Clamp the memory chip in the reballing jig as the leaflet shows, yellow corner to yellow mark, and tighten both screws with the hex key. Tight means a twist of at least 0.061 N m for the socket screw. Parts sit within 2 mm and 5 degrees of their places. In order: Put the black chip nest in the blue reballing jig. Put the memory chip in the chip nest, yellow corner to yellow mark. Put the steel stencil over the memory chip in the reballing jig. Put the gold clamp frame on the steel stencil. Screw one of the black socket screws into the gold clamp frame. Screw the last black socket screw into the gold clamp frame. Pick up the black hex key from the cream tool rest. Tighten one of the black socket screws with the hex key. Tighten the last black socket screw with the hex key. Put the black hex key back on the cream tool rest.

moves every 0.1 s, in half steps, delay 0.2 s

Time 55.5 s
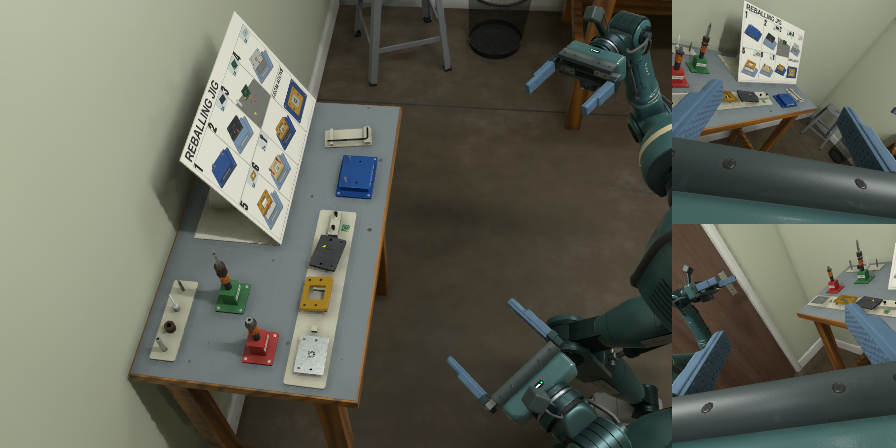C557 R576736468427507432435522572110e646801507 L530736355442508581576470557110e579804299

hold
R500496500 L500496500
R500486500e500486500 L500486500e500486500
R500474500e501474498 L500474500e502474501
R500464500e501464498 L500462500e502462501
R500454500e498454503 L500454500e497454498
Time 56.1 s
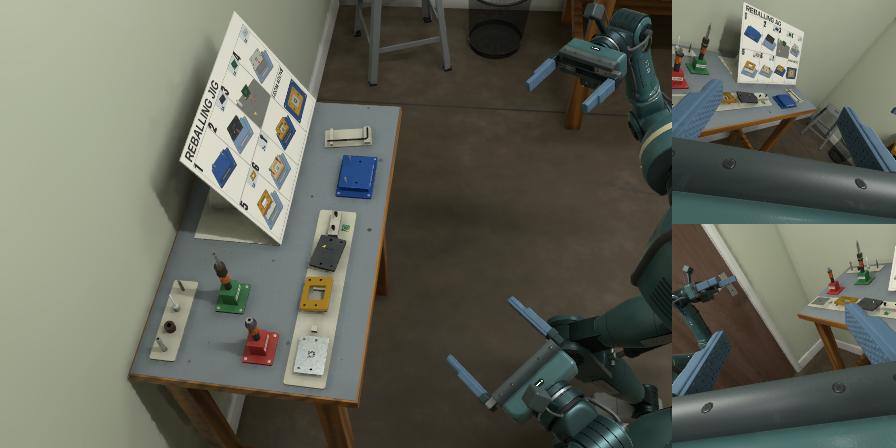C557 R576733468427507432435522572110e646798507 L530732355442508581576470557110e579801299

R500448500e497448508 L500448500e492448497
R500452500e499454504 L500454500e497454498
R500458500e500460500 L500460500e500460500
R500460500e500462500 L500460500e500462500
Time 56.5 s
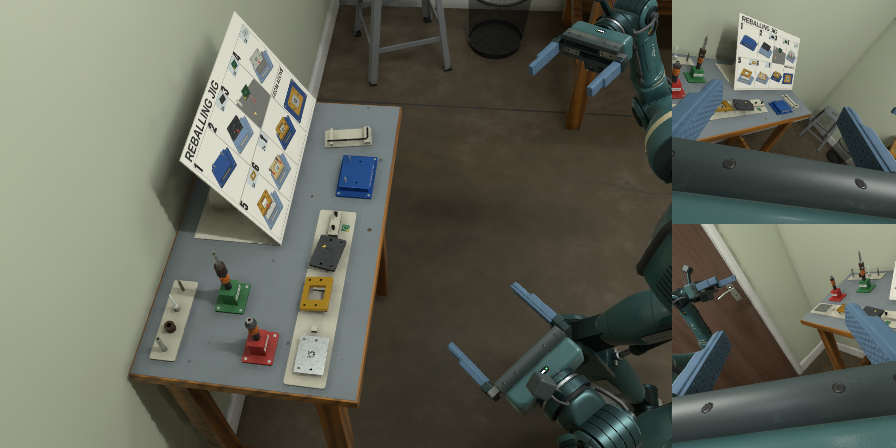C557 R576722468427507432435522573110e646787508 L530722355442508581576470557110e578790299

R500460500e500460500 L500458500e500460500
R500460500e501460498 L500460500e500460500
R500462500e501462498 L500462500e502460501
R500460500e500460500 L500460500e500460500
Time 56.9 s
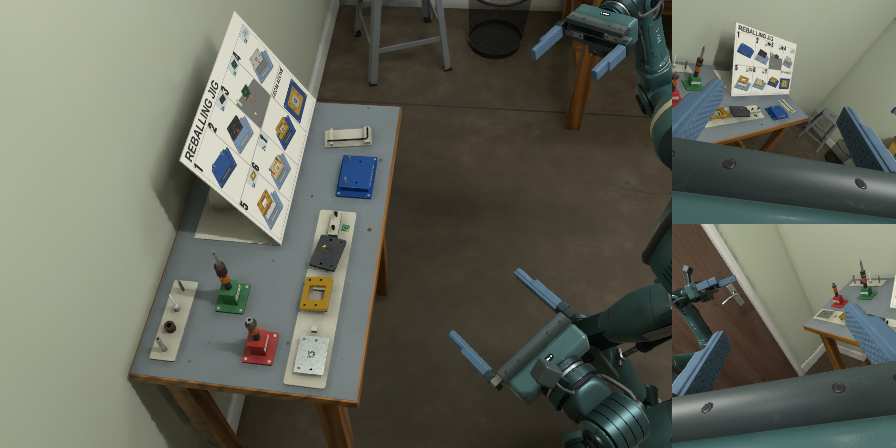C557 R576715468427507432435522572110e646781508 L530714355442508581576470557110e578784299

R500460500e500460500 L500458500e500460500
R500460500e500460500 L500460500e500460500
R500462500e499462497 L500462500e502462501
R500466500e501466496 L500466500e506466502
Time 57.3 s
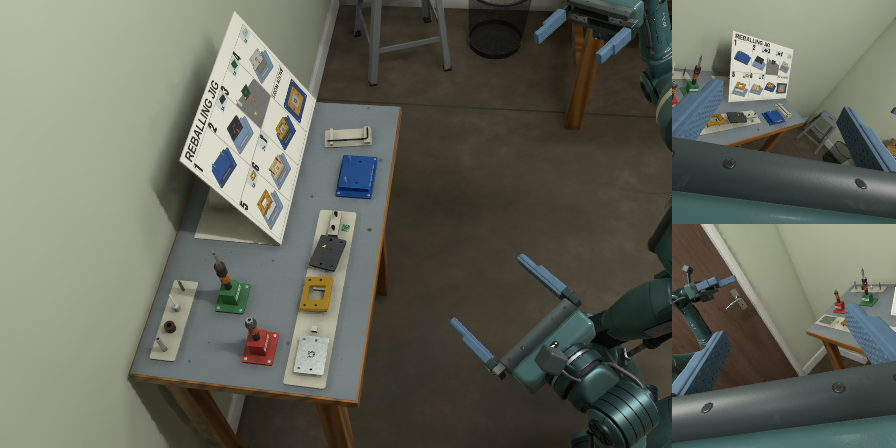C557 R576706468427507432435522572110e646772508 L530705355442508581576470557110e577775299

R500472500e504472491 L500474500e511472502
R500486500e503484492 L500486500e508484503
R500496500
hold
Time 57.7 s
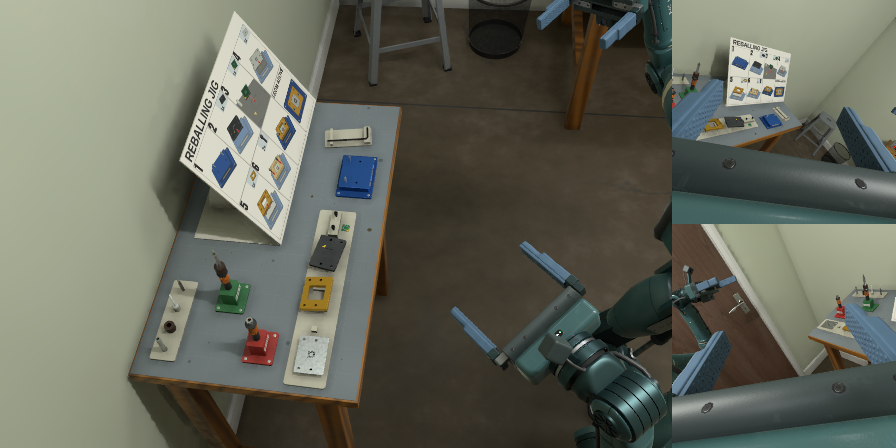C557 R576699468427507432435522572110e646764507 L530698355442508581576470557110e579767299

L500498500
hold
hold
B502502499
B510507498
